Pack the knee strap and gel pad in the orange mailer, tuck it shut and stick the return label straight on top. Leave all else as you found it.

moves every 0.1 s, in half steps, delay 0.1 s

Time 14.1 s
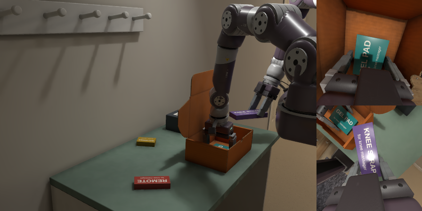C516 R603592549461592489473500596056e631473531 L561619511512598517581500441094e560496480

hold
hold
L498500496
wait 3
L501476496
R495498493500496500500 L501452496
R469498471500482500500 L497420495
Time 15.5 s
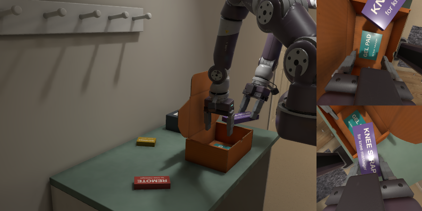C516 R587592536467592478445500583056e617474527 L556591505510598515581501441077e560469467

R426500439499462502500 L450444413489500507500
R426502439500464503500 L447452408489500507485
R426504439500470503500 L446452406
R432504445499476502500 L447446411495500503493
R456502462499486502500 L449440415493500505500
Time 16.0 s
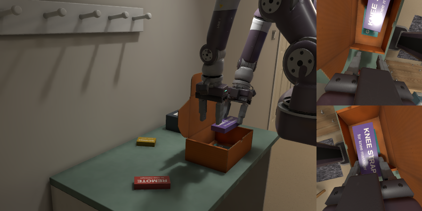C516 R568593520475592468422500562056e601476520 L543577483506599509581500441041e556456450

L448436419490500505500
R500498497 L448436416489500507500
L450444420487500510500
L467466446489500507500
hold
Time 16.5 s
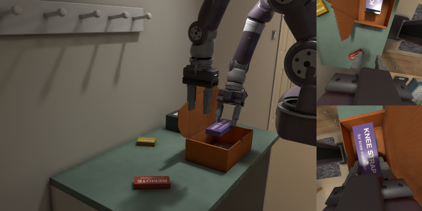C516 R564594517476591467419500559056e600477519 L529562462501600502581501441041e558447434

L498498496496500502500
hold
hold
hold
hold
